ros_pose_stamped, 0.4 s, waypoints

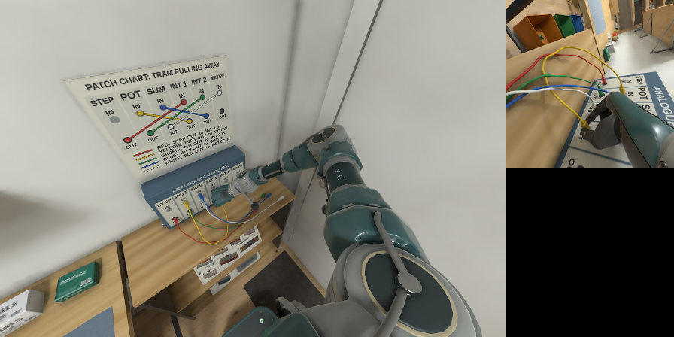R 561 -140 69, 56 2 -83, -5 100 0, 1, tips 15 35 124, 16 57 126, 6 46 63, -10 43 56, -22 41 51. Base. Camera 106 -30 736, 59 -38 -71, -54 -84 0
pose: {position: {x: 0.5610, y: -0.1404, z: 0.0689}, orientation: {x: -0.023, y: 0.956, z: 0.005, w: 0.292}}
gripper: {position: 0.0014}
thumb: {thumb_x: 0.0151, thumb_y: 0.0349, thumb_z: 0.1240}
index: {index_x: 0.0159, index_y: 0.0570, index_z: 0.1261}
middle: {middle_x: 0.0064, middle_y: 0.0456, middle_z: 0.0625}
ring: {ring_x: -0.0102, ring_y: 0.0431, ring_z: 0.0558}
little: {little_x: -0.0219, little_y: 0.0414, little_z: 0.0513}
base: {forward: 0.0000, left: 0.0000, turn_left: 0.000}

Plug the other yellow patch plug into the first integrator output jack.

pose: {position: {x: 0.5703, y: -0.1401, z: 0.0688}, orientation: {x: -0.022, y: 0.956, z: 0.005, w: 0.292}}
gripper: {position: 0.0000}
thumb: {thumb_x: 0.0166, thumb_y: 0.0444, thumb_z: 0.1212}
index: {index_x: 0.0176, index_y: 0.0475, index_z: 0.1230}
middle: {middle_x: 0.0063, middle_y: 0.0456, middle_z: 0.0624}
ring: {ring_x: -0.0104, ring_y: 0.0430, ring_z: 0.0557}
little: {little_x: -0.0213, little_y: 0.0410, little_z: 0.0521}
base: {forward: 0.0002, left: 0.0000, turn_left: 0.000}
